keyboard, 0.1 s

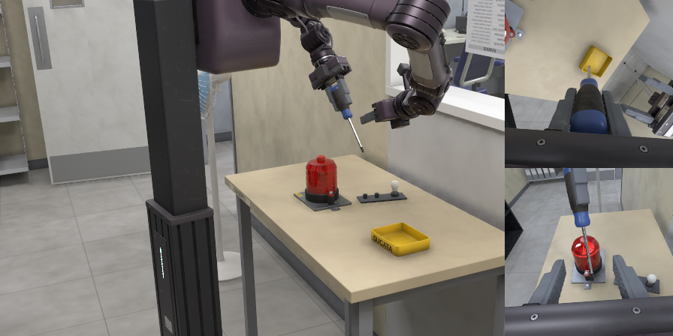R 294 403 1615, -41 41 81, 90 5 43, 55. L 226 387 1733, 29 80 -52, 68 -56 -48, 29. Base. Camera 1476, -2 31 95, 100 5 0

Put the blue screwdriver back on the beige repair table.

R> a3 w4 i2 q1 L> d6 f4 s9 i1 e5 l4 x29
